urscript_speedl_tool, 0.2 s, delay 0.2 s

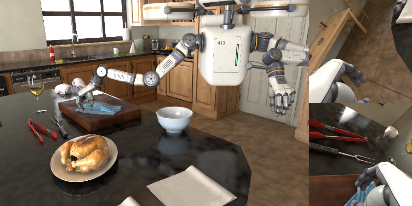R -377 433 1274, 0 100 -1, -100 0 -3, 26, tips 15 27 124, 24 68 125, 6 67 125, -10 40 67, -22 39 60. L 473 340 922, 4 100 2, -3 -2 100, 30, tips 15 -24 124, 24 -70 125, 6 -70 125, -10 -40 66, -21 -39 60. Camera 511, -1 31 95, 100 2 0

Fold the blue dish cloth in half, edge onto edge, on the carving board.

speedl(in_tool([0.003, 0.000, 0.020, 0.00, 0.00, 0.00]), a=5) # right
rq_move(186) # right
set_thumb([0.000, 0.000, 0.000]) # right
set_index([0.000, 0.000, 0.000]) # right
set_middle([0.000, 0.000, 0.000]) # right
set_ring([0.000, 0.000, 0.000]) # right
set_little([0.000, 0.000, 0.000]) # right
speedl(in_tool([0.000, 0.000, 0.000, 0.00, 0.00, 0.00]), a=5) # left
rq_move(174) # left
set_thumb([0.000, 0.000, 0.000]) # left
set_index([0.000, 0.000, 0.000]) # left
set_middle([0.000, 0.000, 0.000]) # left
set_ring([0.000, 0.000, 0.000]) # left
set_little([0.000, 0.000, 0.000]) # left
